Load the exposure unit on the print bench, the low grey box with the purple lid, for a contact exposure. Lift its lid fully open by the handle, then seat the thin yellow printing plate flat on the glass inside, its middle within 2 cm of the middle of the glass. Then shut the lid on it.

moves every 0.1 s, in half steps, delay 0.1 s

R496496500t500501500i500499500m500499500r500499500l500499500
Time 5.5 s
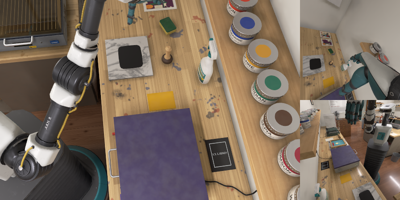C566 R500690416500600500560500580096t515488623i521606624m504606625r487607622l472604602e448700361

R510506499504504498500t500512501i500488501m500488500r500488500l500491505
R533518498508510493500t500512501i500486501l500492504
R558538499513518489500t500514501i500487500m500488500r500489500
R575550494518524485500t500513500i500488500m500488500r500488500l501489503
R578562484522528482500t500513500i500488500m500488500r500488500l500487502
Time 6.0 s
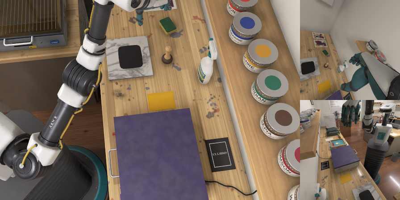C566 R511697416508599509568488572069t515505625i521588625m504590625r488591622l473591608e456716366

R570568473523528481500t500512500i500488500m500488500r500489500l500488501
R558574462523528479500t500511500i500488500m500488500r500488500l500493499
R547580453523528476500t500509500i500495500m500489500r500489500l500493499
R540588447524530474500t500502500i500495500m500495500r500495500l500497500
R536598440526530474500t500502500i500498500m500497500r500497500l500496500
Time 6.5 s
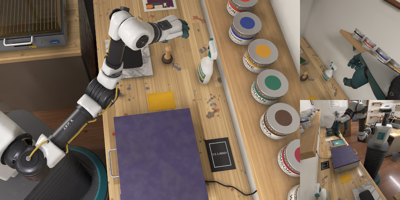C566 R528715408529593524578463550038t515520625i521573625m504573625r488574622l473576609e464746369

R529604433526530474500t500502500i500498500
R519606426525530473500t501510498i500495499m500496499
R501602420522528473500t500503500i500498500m500499500
R487600414520526472500t500499500i500501500
R473592414518522473500
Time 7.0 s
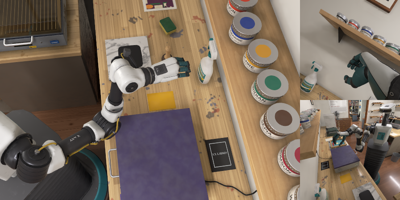C566 R534743389557575532575436517029t515525624i521569625m504570625r488572622l473574609e464790354

R462590412516520477500
R454586412513518477500
R448580413510516478500
R442574416509512480500
R435568420506508481500
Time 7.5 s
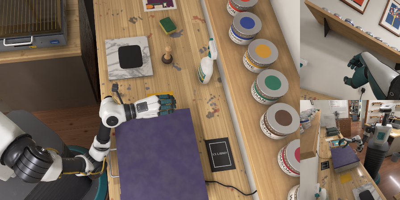C566 R524765366577557529560420497034t515522624i521571625m504571625r488572622l473574609e449822320

R428564425504506481500
R420560430501504482500
R415558436500502484500
R412556441498500483500
R410554444497496485500
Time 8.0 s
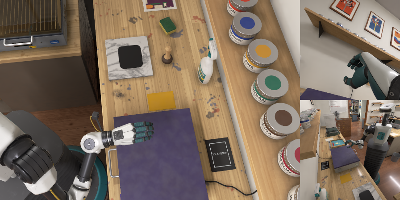C566 R504781346587542527545411493034t515522624i521571625m504571625r488572622l473574609e429825275

R409554450496492486500
R406556451496490486500
R403556452496488486500
R399562454495484488500
R405572460495484493500
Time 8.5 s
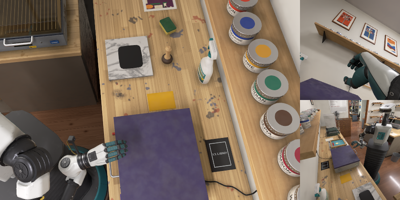C566 R479794332589531534533406499034t515522624i521571625m504571625r488572622l473574609e411802241

R416582466498484496500
R435586477499486502500
R453588485499490506500
R475578495497496510500
R490558501497498510500
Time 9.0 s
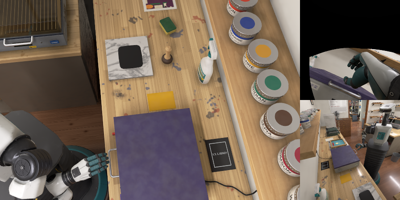C566 R460817325584532543534406504034t515522624i521571625m504571625r488572622l473574609e392790235

R496530502
hold
R499500502
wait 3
R499496506
hold
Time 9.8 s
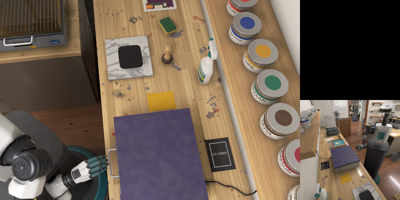C566 R460821324583535544536407505034t515522624i521571625m504571625r488572622l473574609e391791236

hold
hold
R510518506499500511500
R521534507497500521500t500504500i500496500m500495500r500495500l500496500
R533536507497502521500
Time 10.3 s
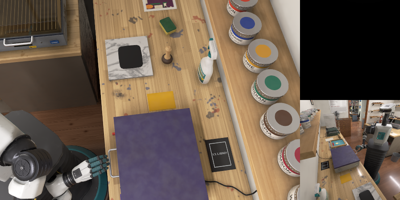C566 R461824325581539543541409506034t515522624i521571625m504571625r488572622l473573609e391792236

R535526508497502517500t500510500i500490500m500495500r500494500l500490500
R526512508498500512500t500504500i500496500m500495500r500494500l500495500
R513500505496500507500t500504500i500495500m500495500r500494500l500495500
R504494505t500503500i500497500m500496500
R502494504499502502500t500506498i500496499m500499499r500495500l500495500
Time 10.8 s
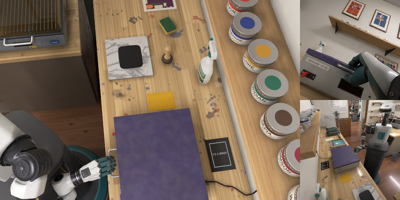C566 R467829326576550542551415508017t515530624i521562625m504562625r488562622l473564609e396794236

Rt500503500i500496500m500495500r500495500l500495500
Rt500503500i500496500r500494500l500495500
Rm500495500r500494500l500495500
Rt500503501i500495500m500495500r500494500l500495500
Rt500503500i500496500m500495500l500495500
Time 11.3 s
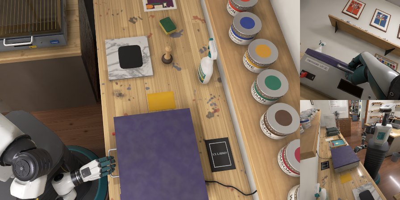C566 R468829326576550542552415507006t515535624i521557625m504556625r487554622l472557609e396794236

Rt500504500i500495500m500495500
Rt500505500i500499500l500499500
R500494504498500499500
R500468504499502493500t501509496i499493497m500498498r500496500l501498499
R504436505501504487500t503524489i499485494m500494497
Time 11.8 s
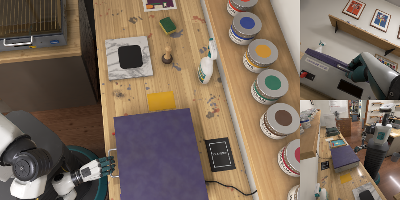C566 R468828326576550541552415508000t515538625i521554626m504550625r488551622l472554610e396794236

R510400506502508476500t505541479i498480491m501491495l501498499
R515378506501512470500t506545477
R526372510500516468500t505541478i498484491
R535370511499518465500t504538480i497482490m500495497
R541372512498520467500t504535482m500496498
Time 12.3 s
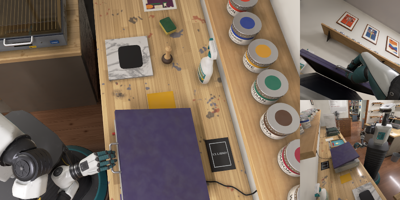C566 R474799327591528531528404504000t515539624i521547624m505544622r488547622l473552609e407794235

R548376513499522469500l501498500
R555382513500524472500t504535481i498485492
R563390515501526478500l501498499
R571392517500528484500l501497499
R575396517499526493500t505537480l500499499
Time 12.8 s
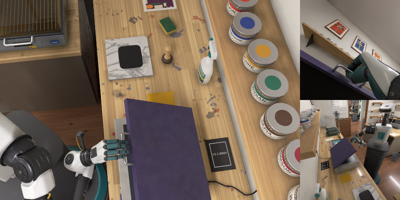C566 R491769329599507510507400501000t515539624i521546623m505544622r488547622l473551609e438801245

R581402519498524499500
R589406521497522505500
R597412520496520511500
R601420520496516516500
R607426522497510521500
